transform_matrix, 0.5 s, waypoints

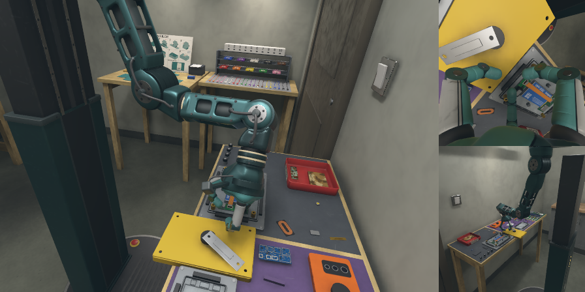R 413 -132 889, -24 10 -96, -20 97 15, 39, tips 0 -28 137, 24 14 136, -24 14 136. Base. Camera 455 -562 1305, -15 87 -48, 98 20 6
matrix: -0.949 -0.199 -0.244 0.413 -0.230 0.968 0.103 -0.132 0.216 0.154 -0.964 0.889; gripper: 0.039; thumb: 0.000 -0.028 0.137; index: 0.024 0.014 0.136; middle: -0.024 0.014 0.136
base: 0.000 0.000 0.000

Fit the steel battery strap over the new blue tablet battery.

matrix: -0.956 0.018 -0.293 0.418 -0.033 0.985 0.167 -0.214 0.292 0.169 -0.941 0.879; middle: -0.024 0.014 0.137
